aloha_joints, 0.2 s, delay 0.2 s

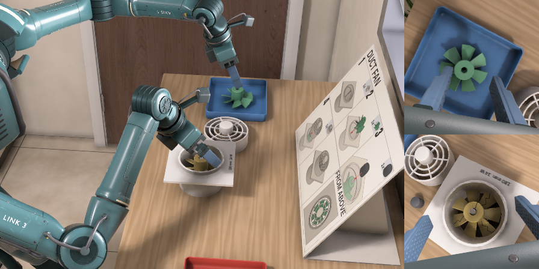R joints 56 5 -47 97 -140 94 23, 517 58 112, 42 39 -82, 63 -78 -5, 110. L joints 83 53 -77 78 -107 78 34, 605 379 90, 36 6 -93, 18 -98 1, 50. Torso joints 370. Base. Camera 546 -974 941, -2 79 -61, 100 3 1
[1.442, 0.933, -1.338, 1.355, -1.875, 1.370, 0.599, 0.46, 0.981, 0.093, -0.822, 1.702, -2.442, 1.641, 0.410, 1.00, 0.370, 0.000, 0.000, 0.000]

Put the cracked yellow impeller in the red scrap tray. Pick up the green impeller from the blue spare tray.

[1.428, 0.933, -1.341, 1.338, -1.887, 1.337, 0.593, 0.46, 1.175, 0.029, -0.958, 1.488, -2.302, 1.754, 0.552, 1.00, 0.370, 0.000, 0.000, 0.000]
